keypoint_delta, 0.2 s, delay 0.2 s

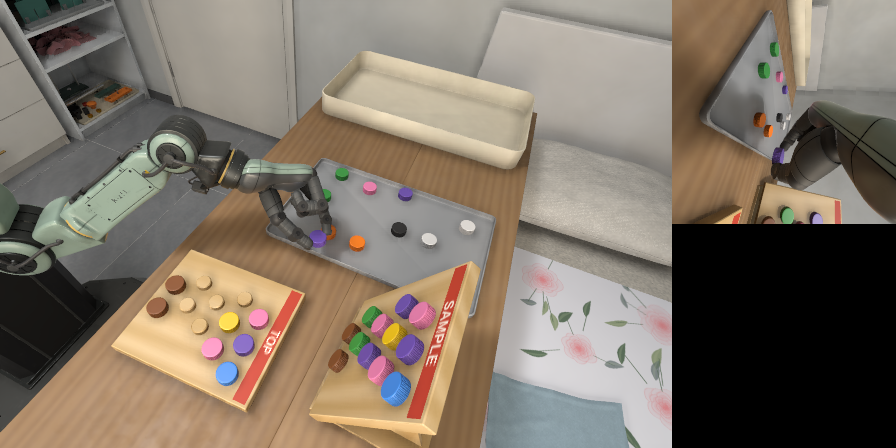R -12 500 401, 54 62 -57, 75 -4 66, 12, tips 19 35 148, 20 78 150, 9 53 77, -13 50 68. Base. Camera 574, 4 76 65, 100 -5 0

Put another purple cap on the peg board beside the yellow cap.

R425502436507498504490499488t501514496i502487496m500502499r500502500 B500500500
